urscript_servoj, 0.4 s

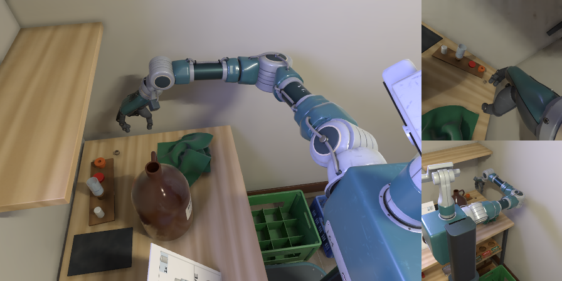R joints 34 78 -29 90 76 -59 8, 545 -477 939, 0 1 -100, 100 -3 0, 54, tips 15 13 124, 23 81 126, 6 82 125, -10 40 66, -21 39 60. Torso joints 664. Base. Camera 353 155 1620, -4 -63 -78, -100 9 -1
servoj([0.5936, 1.3632, -0.5005, 1.5621, 1.3205, -1.0294, 0.1381])
rq_move(112)
set_thumb([0.015, 0.013, 0.124])
set_index([0.023, 0.081, 0.126])
set_middle([0.006, 0.082, 0.125])
set_ring([-0.010, 0.040, 0.066])
set_little([-0.021, 0.039, 0.060])
set_torso([0.664])
set_base([0.000, 0.000, 0.0000])

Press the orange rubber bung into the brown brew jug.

servoj([0.8661, 1.0148, -0.5912, 1.1709, 1.1026, -1.0857, 0.0066])
rq_move(111)
set_thumb([0.015, 0.012, 0.124])
set_little([-0.021, 0.039, 0.059])
set_torso([0.665])
set_base([0.000, 0.000, 0.0001])
